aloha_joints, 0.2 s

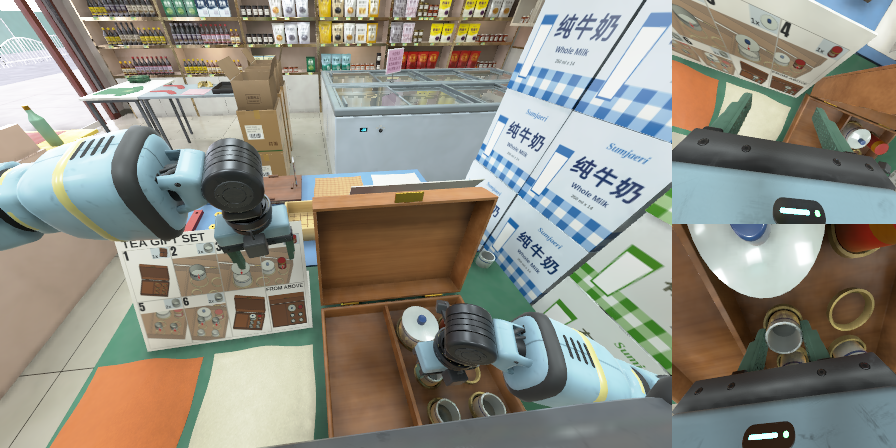R joints 41 54 -54 133 47 -94 64, 294 -239 46, 1 0 -100, 1 -100 0, 45. L joints 118 30 -92 110 87 -90 90, 463 102 279, 17 3 -98, 17 -99 0, 85. Torso joints 458. Base. Head -6 42. Camera 165 -8 631, 74 -7 -67, -10 -100 0
[2.051, 0.525, -1.607, 1.928, 1.511, -1.563, 1.572, 0.77, 0.717, 0.940, -0.946, 2.316, 0.817, -1.646, 1.116, 0.41, 0.458, 0.000, 0.000, 0.000, -0.099, 0.740]

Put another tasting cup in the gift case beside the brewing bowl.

[2.051, 0.524, -1.607, 1.927, 1.511, -1.563, 1.571, 0.77, 0.713, 0.939, -0.949, 2.308, 0.811, -1.638, 1.112, 0.36, 0.458, 0.000, 0.000, 0.000, -0.099, 0.740]
